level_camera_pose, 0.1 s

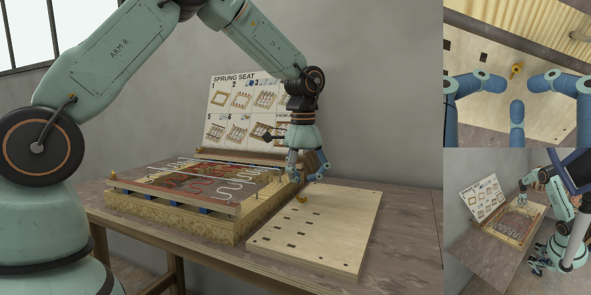R 199 224 694, -1 100 0, 69 1 72, 26, tips 0 -21 132, 18 10 133, -18 11 132. Base. Camera 283, -1 18 98, 100 4 0
R550556423499600500569501572026t500500500i500500500m500500500 B500500500

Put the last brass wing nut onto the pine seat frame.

R550563423500600501576500565026
